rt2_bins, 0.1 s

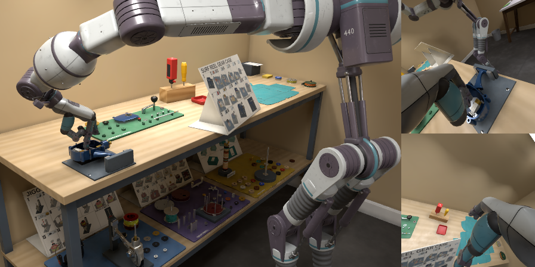R 597 68 567, 0 0 -100, 100 0 0, 119, tips 21 -14 152, 30 130 154, 6 130 155. L 302 814 67, 0 -7 -100, 5 100 -7, 0, tips 29 -54 100, 26 -61 154, 8 -54 93. Base. Camera -923 989 584, 83 -42 -37, -44 -90 3

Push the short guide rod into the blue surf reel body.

0 128 128 128 128 128 128 0 128 128 128 128 128 128 128 128 128 127 128 128 130 128 131 255 128 128 128 128 128 128 128 128 128 128 128 128
